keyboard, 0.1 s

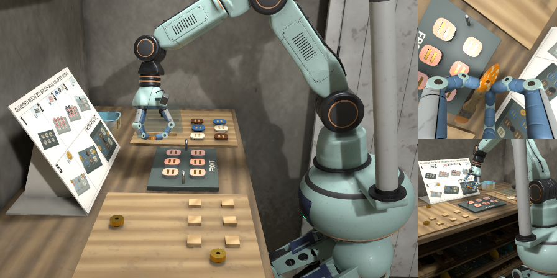R -154 439 1128, 1 96 -29, -100 -1 -6, 16, tips 0 -22 131, 11 10 129, -6 10 129. Base. Camera 539, 1 36 93, 100 -3 0

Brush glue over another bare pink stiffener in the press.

> d10 r5 w3 k3 e1 j1 x15
